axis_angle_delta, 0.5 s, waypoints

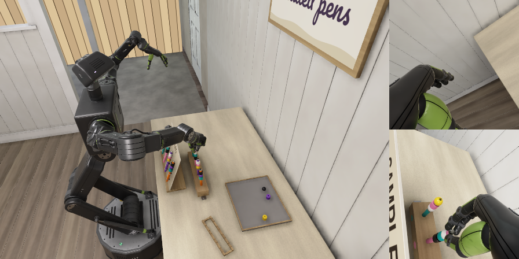R 457 -194 153, 0 1 -100, 64 77 1, 4, tips 15 37 124, 24 56 125, 6 55 125, -10 43 56, -22 41 51. L 339 431 347, 0 0 -100, -99 -10 0, 96, tips 15 12 123, 21 -106 124, 4 -106 125, -13 -107 122, -28 -104 102. Base. Camera 311 -1145 1035, 12 78 -62, 98 -19 -5

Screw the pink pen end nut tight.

right position: 0.0 0.1 0.3; rotation: -0.02 0.00 1.00 22.9; gripper: 2.1; thumb: 0.0 -0.9 0.0; index: 0.0 1.0 0.0; middle: 0.0 1.0 0.0; ring: 0.0 -0.1 0.3; little: 0.0 -0.1 0.2
left position: -0.1 0.1 0.0; rotation: 0.22 -0.97 0.12 0.1; thumb: 0.0 0.0 0.0
base: 0.0 0.0 0.0
